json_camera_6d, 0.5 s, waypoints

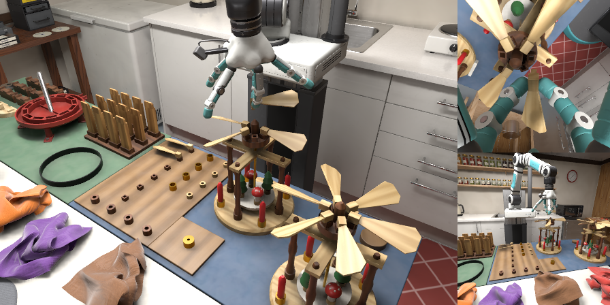R 54 -119 813, 12 78 61, 79 -45 41, 152, tips 0 -118 127, 112 -36 129, 7 10 148, -72 99 125, -12 -4 149. Base. Camera 1509, -2 -82 -57
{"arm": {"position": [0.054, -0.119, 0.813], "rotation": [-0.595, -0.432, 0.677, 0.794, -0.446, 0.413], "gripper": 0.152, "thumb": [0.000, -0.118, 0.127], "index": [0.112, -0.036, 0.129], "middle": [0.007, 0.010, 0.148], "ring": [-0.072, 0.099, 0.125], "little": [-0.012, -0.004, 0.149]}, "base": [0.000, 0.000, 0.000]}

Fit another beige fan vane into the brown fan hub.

{"arm": {"position": [0.079, -0.087, 0.817], "rotation": [-0.856, -0.219, 0.469, 0.500, -0.584, 0.639], "gripper": 0.137, "thumb": [0.000, -0.118, 0.127], "index": [0.112, -0.036, 0.130], "middle": [-0.002, 0.002, 0.142], "ring": [-0.073, 0.099, 0.125], "little": [-0.002, 0.002, 0.143]}, "base": [0.000, 0.000, 0.000]}
